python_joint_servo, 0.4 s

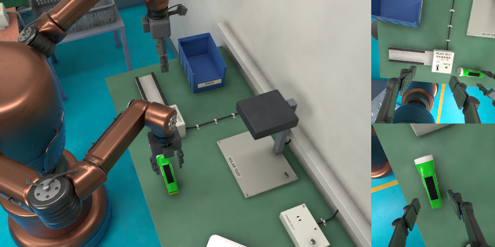R joints 105 47 -79 99 100 -86 136, 653 -63 857, 0 1 -100, 88 47 1, 66. L joints 123 68 -84 81 -65 106 -117, 589 214 1091, -1 1 -100, 37 -93 -1, 80. Torso joints 228. Camera 863 -697 1950, -13 60 -79, 98 18 -3
right.servo_j([1.825, 0.828, -1.380, 1.733, 1.750, -1.494, 2.368])
right.gripper.move(0.066)
left.servo_j([2.155, 1.195, -1.461, 1.406, -1.129, 1.847, -2.047])
left.gripper.move(0.080)
torso.move(0.228)

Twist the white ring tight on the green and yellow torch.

right.servo_j([1.884, 0.840, -1.349, 1.708, 1.813, -1.553, 2.353])
